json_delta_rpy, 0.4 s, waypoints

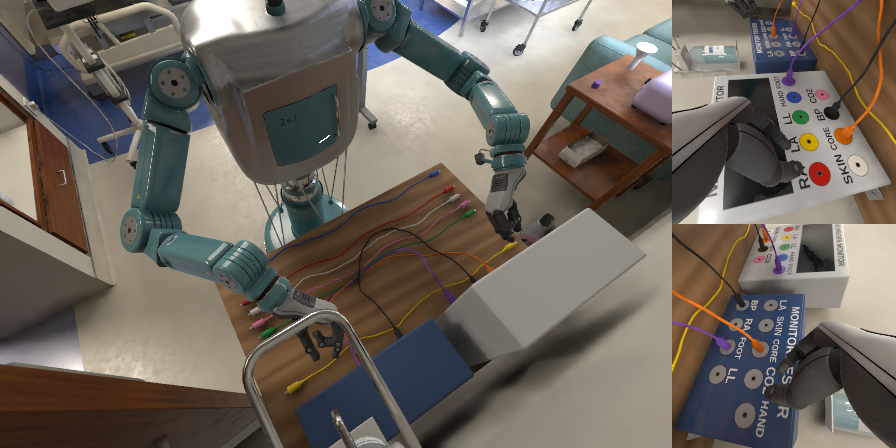R 636 -229 972, 67 -22 -70, 44 89 14, 10, tips 15 29 125, 15 65 126, 6 43 73. L 635 253 968, 72 17 -67, -31 95 -10, 10, tips 15 -29 124, 15 -65 126, 6 -43 74. Base. Camera 728 -239 1582, -45 24 -86, 51 86 -3

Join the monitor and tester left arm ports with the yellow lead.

{"right": {"position": {"x": 0.3, "y": -47.4, "z": -0.7}, "rotation": {"roll": 6.5, "pitch": 9.0, "yaw": -22.4}, "thumb": {"thumb_x": -0.2, "thumb_y": 0.1, "thumb_z": 0.0}, "index": {"index_x": -0.1, "index_y": -0.3, "index_z": 0.0}, "middle": {"middle_x": 0.0, "middle_y": 0.8, "middle_z": 1.8}}, "left": {"position": {"x": 1.0, "y": 34.5, "z": 4.9}, "rotation": {"roll": -6.6, "pitch": 9.4, "yaw": 21.3}, "thumb": {"thumb_x": -0.2, "thumb_y": 0.0, "thumb_z": 0.0}, "index": {"index_x": -0.1, "index_y": 0.9, "index_z": -0.1}, "middle": {"middle_x": 0.1, "middle_y": 0.4, "middle_z": 0.0}}}
